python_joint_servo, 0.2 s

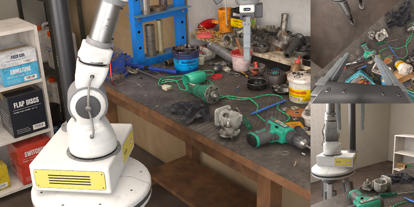R joints -20 15 9 87 -2 79 30, 431 214 304, 0 0 -100, 0 100 0, 80. Torso joints 225. Camera 453 -1153 716, -20 90 -38, 98 18 -7
arm.servo_j([-0.349, 0.256, 0.164, 1.513, -0.042, 1.375, 0.516])
arm.gripper.move(0.080)
torso.move(0.225)

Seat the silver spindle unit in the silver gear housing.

arm.servo_j([-0.381, 0.252, 0.156, 1.566, -0.039, 1.326, 0.663])
arm.gripper.move(0.056)
